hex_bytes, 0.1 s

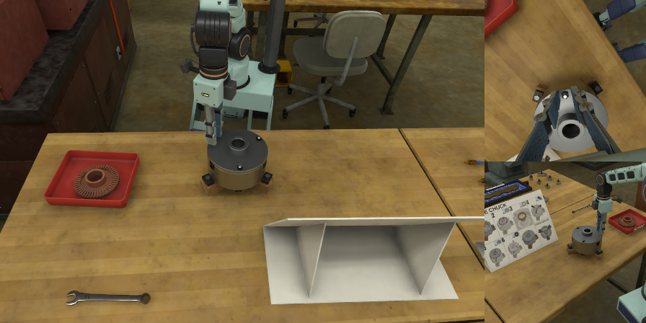R -42 580 644, 0 100 -1, 33 1 94, 24. Base. Camera 1583, 4 73 69, 100 -6 0

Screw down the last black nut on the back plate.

8027AC7628088046C9CB9800800800
